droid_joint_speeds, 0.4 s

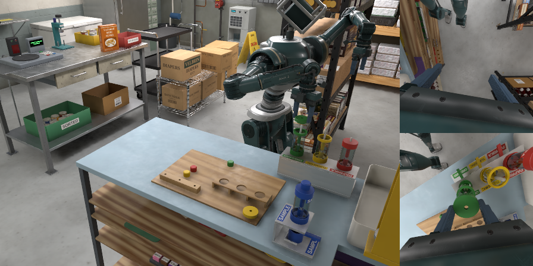R joints 79 78 -60 123 97 -108 137, 350 -341 277, 1 -2 -100, 100 -2 1, 55. L joints -15 124 40 129 -51 85 -126, 304 247 351, 0 0 -100, -1 100 0, 110. Torso joints 484. Base. Camera 963 -1516 861, -64 61 -47, 69 73 1

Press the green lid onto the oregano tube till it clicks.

[-0.01, 0.00, 0.00, 0.00, 0.00, 0.02, 0.00, 0.59, 0.00, 0.00, 0.00, 0.00, 0.00, 0.00, 0.00, 0.00, 0.000, 0.000, 0.000, 0.000]
